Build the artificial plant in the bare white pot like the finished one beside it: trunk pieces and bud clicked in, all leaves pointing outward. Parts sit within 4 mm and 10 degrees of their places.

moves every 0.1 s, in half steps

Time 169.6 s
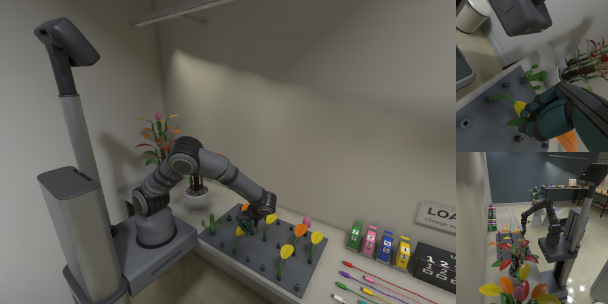C519 R517642430518596522421500562004t513529604i521545606m505547605e471551390

R475402641
R470406645
R464410644
R460410646
R455412645
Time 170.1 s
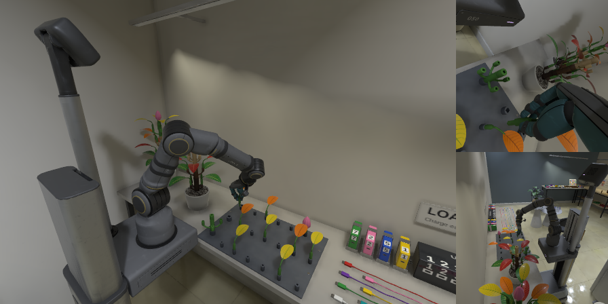C519 R510624458518596522421500562004t512529604i520545606m506547605e463541402

R450412642
R446412641
R439412639
R434412636
R429412634
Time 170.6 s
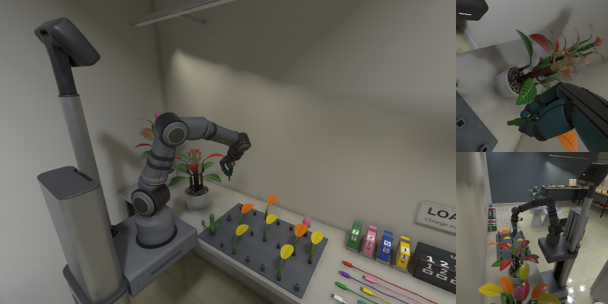C519 R498607485518596522421501562004t512529604i520545606m506547605e456537412

R425414633
R420416630502502499500t503508498
R415416628
R407418624
R402422621
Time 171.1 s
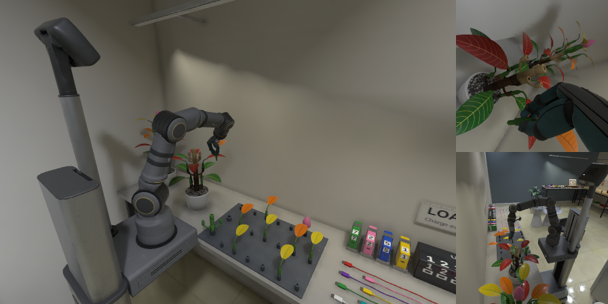C519 R481590511519596522422501562004t513530605i520545606m505547605e454536420

R400432613502500501500
R401440602
R411456585
R422470567
R443492546
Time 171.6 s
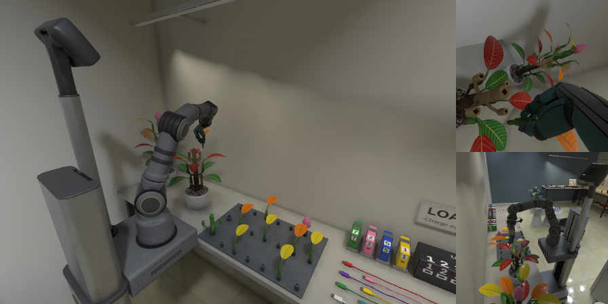C519 R463581528518596523422500562004t513530605i520545606m505547605e454538428

R464506527
R483510513
hold
hold
hold
hold
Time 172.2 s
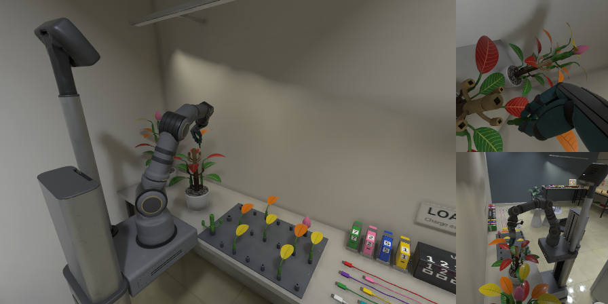C519 R459582531518596523422500562004t513530605i520545606m505547605e454538430

hold
hold
R503500497
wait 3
R502500499
hold
hold
R498506501500506500500
R494512500500510500500
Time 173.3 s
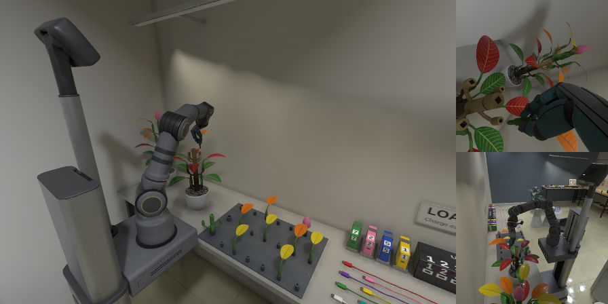C519 R460582531518596523422500563004t513530605i520545606m506547605e454538430

R494518500500510500500
R496520499
R500524500
R502524499
R502518499
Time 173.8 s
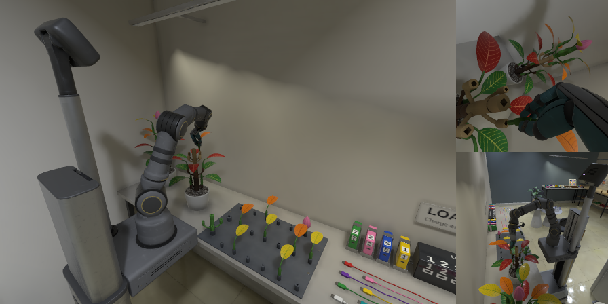C519 R459587531519596522425500566004t513530605i520545606m506547605e453538429

hold
hold
hold
hold
R502508499
R504514499
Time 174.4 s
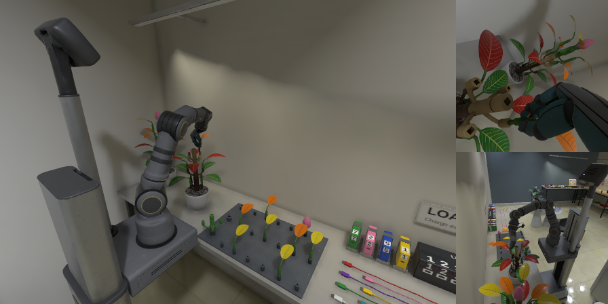C519 R459588531519596522425500566004t513530605i520545606m506547605e453538429

R504520499
R506520498
R504514499
hold
hold
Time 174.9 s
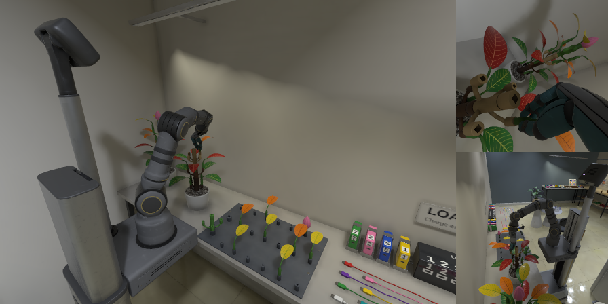C519 R459591530519596522425500566004t513530605i520545606m505547605e454538429

hold
Rt501504499i500498500m500499500
Rt500500499i500500501m500500501
Rt500499500i500501500m500501500
Rt500498500i499501499m500502499
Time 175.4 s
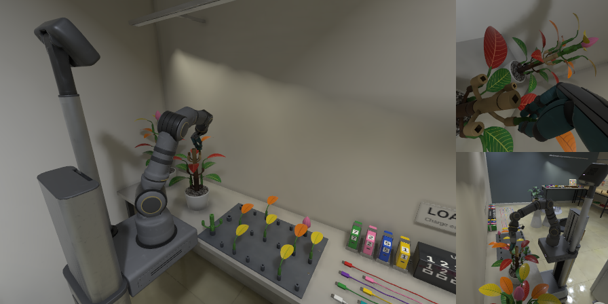C519 R459591530519596522425500566006t513528604i521547607m506547606e454538429

Rt500498500i500503499m500503499
Rt500497500m500503500
Rt500492500i500512499m500508500
Rt500490500i499513500m500511501
Rt500493500i499510500m500509500
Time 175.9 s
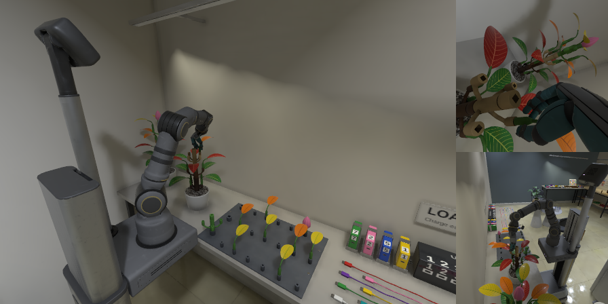C519 R459591531519596522425500566022t513521605i520556605m506556605e454538429

hold
Ri500501500
hold
R502486499
R502462499500502500500
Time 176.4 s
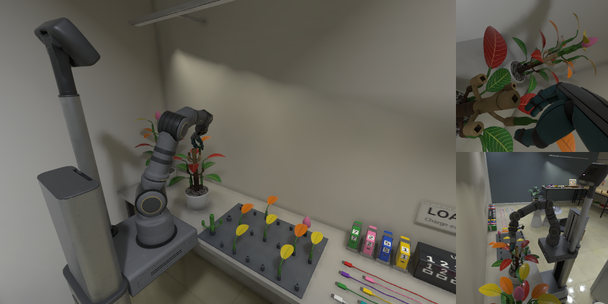C519 R459591531519596522425500566030t513518605i520561606m506561605e454538429

R510436497500510500500
R523420493499520502500
R550422487497532503500
R580438480497544503500
R605464473497556505500
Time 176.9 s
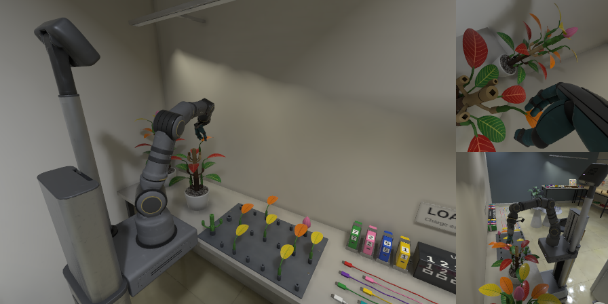C519 R467577529522596517438500578030t513518605i520561606m506561605e451537428

R623490465497570505500
R630512461498580507500
R632532459498586507500
R623546459498588509500
R617556459498590509500
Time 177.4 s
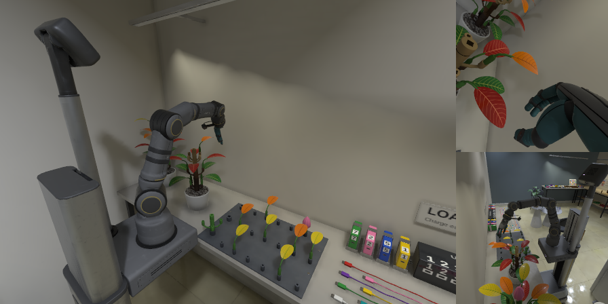C519 R492581521522598503488500599030t513518605i520561606m506561605e449536426

R609562459500592508500
R602566457502594508500
R596568457502596508500
R591572456504596507500
R587576455504596507500
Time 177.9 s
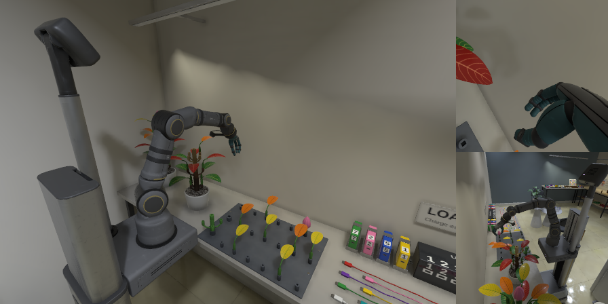C519 R511595512514599492550500587030t513518605i520561606m506561605e450536428

R582580455506596507500
R579582451506594507500
R577586450507594504500
R574588449507594502500
R572590447509596502500
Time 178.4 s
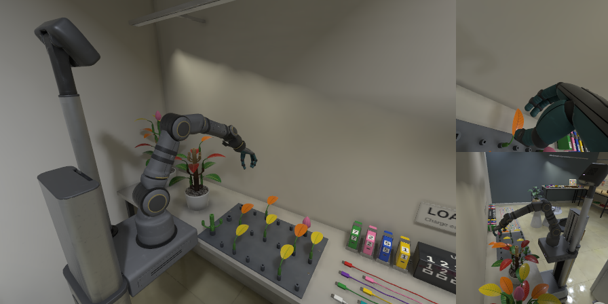C519 R526611503503600491592501540030t513518605i520561606m506561605e454540435

R571594445509594502500
R569598444508594500500e543548554
R566604443508590500500
R564610441508588498500
R560616442507582496500
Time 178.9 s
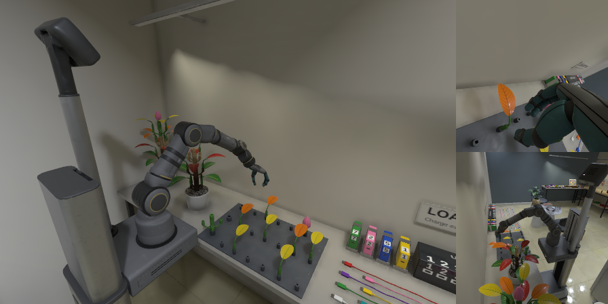C519 R539631492498600496598501479030t513518605i520561606m506561605e462549446

R553620447507576496500
R545618453505566496500
R533612465505554496500
R522596475503538497500
R511578486501524498500
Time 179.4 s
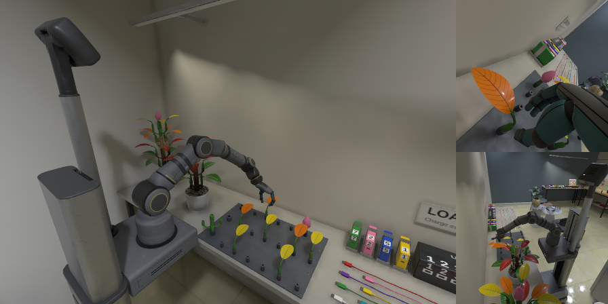C519 R547653485499600500582500443030t513518605i520561606m506561605e471565455

R504552493501514498500
R501530498
hold
hold
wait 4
R498498501
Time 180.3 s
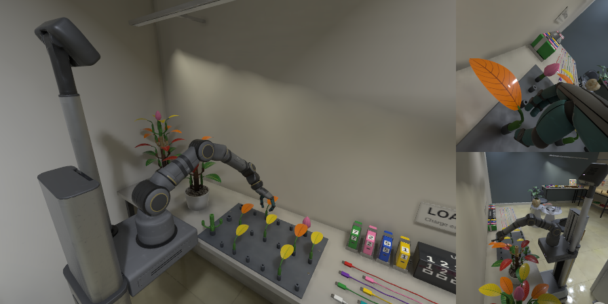C519 R547659484500600500579500439030t513518605i520561606m506561605e472570457

hold
hold
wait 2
R502508499t500506500i500494500m500495500
R502518499
R502528499i500494500
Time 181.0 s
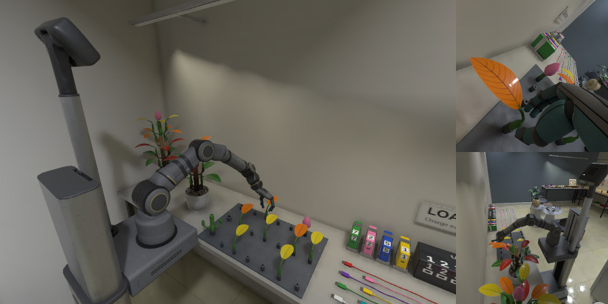C519 R547659485500600500579500439023t513521605i520557606m506557605e473570457

R502532499t500505500i500494500m500495500
R499528498t500504500i500494500m500495500
R499522498t500504500i500494500m500495500
R499514498t500505500i500494500m500495500
Rt500505500i500494500m500495500
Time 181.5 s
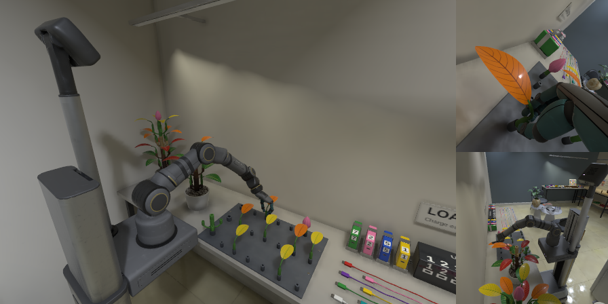C519 R547665484500600500579500439010t513527605i520549606m506550605e473574458

Rt500505500i500493499m500495500
Rt500502499i500497499m500499500
Rt500506498i499497498m500499499
Rt501509497i499497498m499498498
hold
